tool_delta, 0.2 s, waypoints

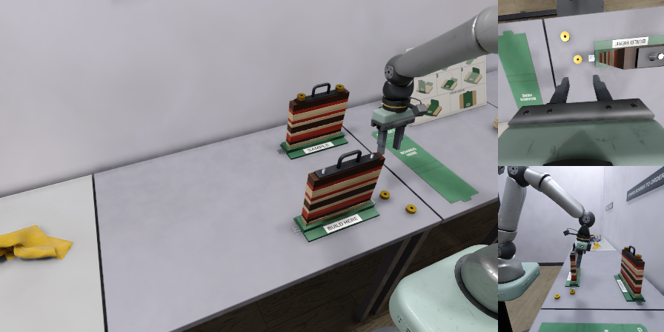R 401 597 727, 8 98 -20, -92 -1 -38, 46. Camera 777, 0 68 74, 100 1 0

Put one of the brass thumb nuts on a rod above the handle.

R508477546508484446500
